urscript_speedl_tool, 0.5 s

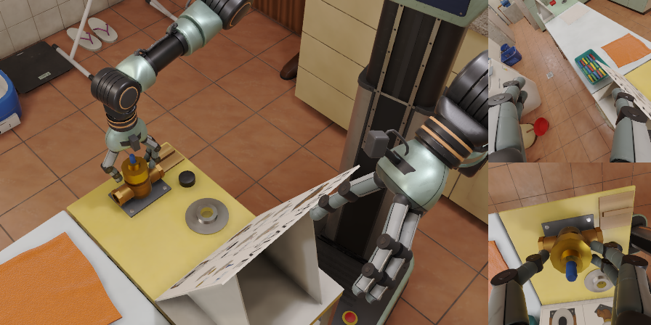R -233 944 775, 1 100 0, 79 -1 61, 61, tips 0 -40 145, 12 38 146, -12 38 147. L 124 552 338, -63 66 -41, -25 34 91, 126, tips 0 75 145, 12 -74 147, -12 -74 147. Base. Camera 1036, 1 77 64, 100 -1 0

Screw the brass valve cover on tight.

speedl(in_tool([0.000, 0.001, -0.002, 0.00, 0.00, 0.00]), a=5) # right
rq_move(151) # right
set_thumb([0.000, 0.009, 0.000]) # right
set_index([0.000, -0.011, 0.000]) # right
set_middle([0.000, -0.010, 0.000]) # right
speedl(in_tool([0.000, 0.000, 0.000, 0.00, 0.00, 0.00]), a=5) # left
rq_move(0) # left
set_thumb([0.000, 0.000, 0.000]) # left
set_index([0.000, 0.000, 0.000]) # left
set_middle([0.000, 0.000, 0.000]) # left
set_base([0.000, 0.000, 0.000])
